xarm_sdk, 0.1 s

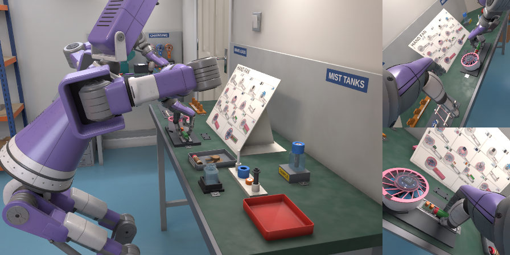R 391 100 36, 0 0 -100, 100 0 0, 8, tips 16 30 124, 16 62 126, 7 45 63, -10 42 56. L 339 401 187, 0 0 -100, -82 57 0, 96, tips 15 12 123, 21 -106 124, 4 -106 125, -13 -107 122. Base. Camera 127 -1183 480, 21 93 -31, 97 -22 -1
right.set_servo_cartesian([390.7, 99.9, 36.4, 179.9, 0.0, 90.2])
right.set_gripper_position(75)
right.move_thumb(15.6, 30.2, 124.4)
right.move_index(15.8, 62.0, 125.9)
right.move_middle(6.7, 45.3, 63.1)
right.move_ring(-10.1, 42.5, 56.2)
left.set_servo_cartesian([339.0, 400.8, 186.8, -179.9, -0.1, -124.7])
left.set_gripper_position(850)
left.move_thumb(15.0, 12.0, 123.1)
left.move_index(21.1, -105.6, 124.2)
left.move_middle(4.0, -106.2, 125.3)
left.move_ring(-12.6, -106.9, 121.5)
base.move(0.0, 0.0, 0.0)

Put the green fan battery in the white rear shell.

right.set_servo_cartesian([390.6, 100.0, 38.3, 180.0, -0.1, 90.2])
right.set_gripper_position(112)
right.move_thumb(15.6, 26.8, 124.4)
right.move_index(14.8, 66.0, 125.8)
right.move_middle(6.7, 44.3, 64.5)
right.move_ring(-10.1, 42.0, 58.2)
